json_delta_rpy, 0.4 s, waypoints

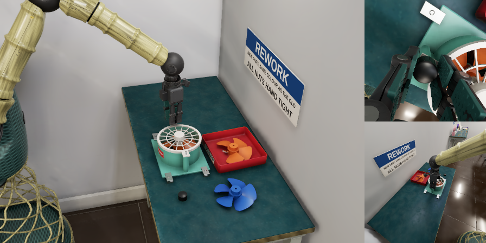R 756 -268 114, 0 0 -100, 11 -99 0, 28. Camera 319 -1510 1025, 29 76 -58, 93 -36 0

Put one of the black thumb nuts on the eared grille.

{"arm": {"position": {"x": 2.0, "y": 4.7, "z": -3.3}, "rotation": {"roll": 0.5, "pitch": -0.2, "yaw": -0.1}, "grip": 0.35}}
